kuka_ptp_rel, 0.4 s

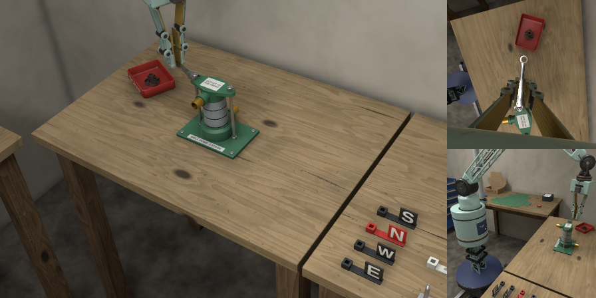R joints -9 43 85 1 54 119, 884 141 183, -3 1 -100, 94 -35 -3, 13. Torso joints 145. Camera -50 -753 997, 58 48 -66, 58 -81 -8

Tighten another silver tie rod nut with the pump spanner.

PTP_REL {A1 0.24, A2 0.58, A3 -1.25, A4 -0.29, A5 0.48, A6 6.66}
GRIP(0.0)
